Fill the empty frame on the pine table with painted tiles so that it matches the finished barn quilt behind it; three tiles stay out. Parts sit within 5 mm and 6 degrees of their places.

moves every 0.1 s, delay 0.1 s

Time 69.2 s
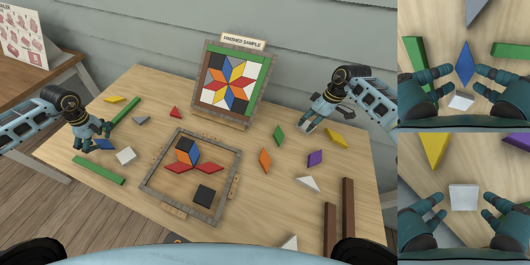C555 R614633352500600500421500439066t519459625i519541625m481541625r481459625e609568276 L406635332500600500539500592031t519524609i519477609m481477609r481524609e378569261 E500555

R500503499
R500507499
R500510499
R500513499
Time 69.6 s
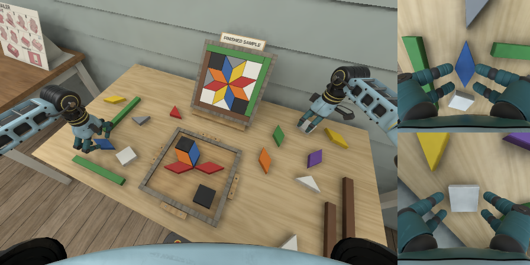C555 R614635352500600500420500440066t519459625i519541625m481541625r481459625e608569276 L406635332500600500539500592031t519524609i519477609m481477609r481524609e378569261 E500555

R500514499
R499512499
R499509499
hold
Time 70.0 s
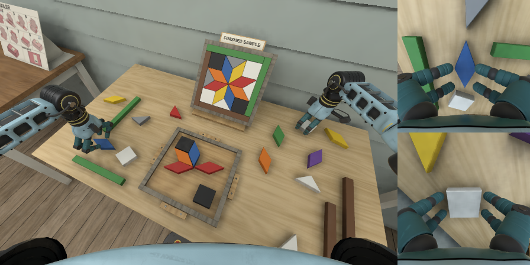C555 R614640352500600500420500440066t519459625i519541625m481541625r481459625e607571277 L406635332500600500539500592031t519524609i519477609m481477609r481524609e378569261 E500555

hold
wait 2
R500500498t500506493i500494493m500493493r500506493
R501501498
Rt500506493i500494493m500494493r500506493
